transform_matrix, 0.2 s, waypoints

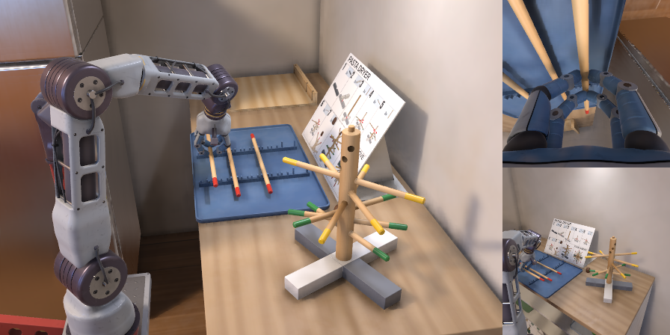R 600 366 70, -12 42 -90, -99 0 14, 6, tips 18 -13 146, 18 9 146, -18 6 145, -18 -4 145. Camera 568 -958 722, 10 87 -48, 99 -13 -4
matrix: -0.059 -0.990 -0.124 0.600 -0.907 0.002 0.421 0.366 -0.417 0.138 -0.898 0.070; gripper: 0.006; thumb: 0.018 -0.013 0.146; index: 0.018 0.009 0.146; middle: -0.018 0.006 0.145; ring: -0.018 -0.004 0.145

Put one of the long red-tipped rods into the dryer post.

matrix: -0.060 -0.990 -0.124 0.601 -0.907 0.002 0.421 0.365 -0.417 0.138 -0.898 0.073; gripper: 0.000; thumb: 0.018 0.004 0.138; index: 0.018 -0.014 0.133; middle: -0.018 -0.015 0.133; ring: -0.018 0.018 0.133
